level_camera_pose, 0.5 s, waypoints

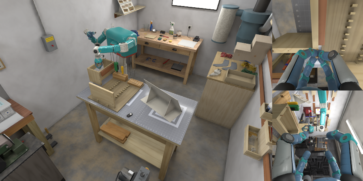R -579 741 2030, 55 1 -84, -60 -69 -40, 55, tips 0 -35 123, 34 0 123, 0 34 123, -34 0 123. L -419 919 1535, 0 100 0, 97 0 23, 2, tips 0 6 123, 7 0 122, 0 -9 123, -7 0 122. Base. Camera 2123, 0 63 77, 100 0 0
R355685758555501416440431460055t500500500i500500500m500500500r500500500 L395730634500600500597500523002t500500500i500500500m500500500r500500500 B500500500

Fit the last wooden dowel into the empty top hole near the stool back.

R355685758555501416440431460056 L384732635499600500597501523000t500483489i477498483m500526481r523498483
